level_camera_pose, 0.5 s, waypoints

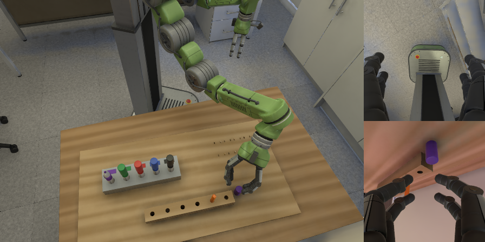R 194 730 237, -35 74 -57, 86 1 -51, 35, tips 19 -25 146, 18 25 146, -18 25 147, -18 -26 146. L 290 752 950, 0 100 0, -26 0 -96, 126, tips 18 74 147, 18 -74 147, -18 -74 147, -18 74 147. Base. Camera 831, 2 84 55, 100 -2 0
R549682309465574443586501449035t500500500i500500500m500500500r500500500 L573688487500600500474500404126t500500500i500500500m500500500r500500500 B500500500

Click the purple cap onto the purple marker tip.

R553687309467575442587500450035
